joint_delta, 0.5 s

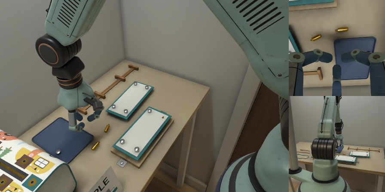R joints -20 32 103 -4 39 -44, 453 166 69, -1 -1 -100, 40 92 -1, 20, tips 0 -18 132, 15 9 133, -16 9 133. Torso joints 279. Base. Camera 12 346 540, 54 -54 -65, -72 -69 -3

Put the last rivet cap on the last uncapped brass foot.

R426556412489534363501i500500500m500500500
